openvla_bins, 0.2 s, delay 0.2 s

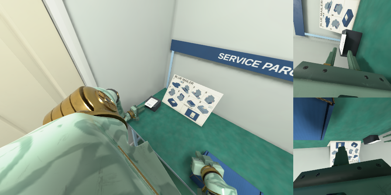R 268 296 511, 16 -5 99, -98 -13 15, 0. L -28 85 862, 73 -38 57, -7 78 62, 34. Base. Head 58 41. Camera 717, 0 -75 -66

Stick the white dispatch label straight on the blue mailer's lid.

128 128 128 128 128 128 1 130 128 129 128 128 128 79 128 128 128 128 128
